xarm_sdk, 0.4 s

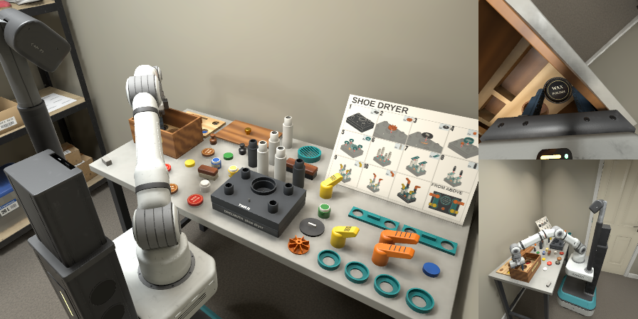R 494 525 43, 1 1 -100, 56 83 1, 56. Base. Camera -309 -631 752, 62 55 -55, 64 -77 -4
arm.set_servo_cartesian([493.8, 524.7, 43.4, 179.5, 0.0, 145.7])
arm.set_gripper_position(435)
base.move(0.0, 0.0, 0.0)

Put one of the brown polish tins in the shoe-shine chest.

arm.set_servo_cartesian([493.1, 524.1, 81.2, 179.5, 0.0, 145.7])
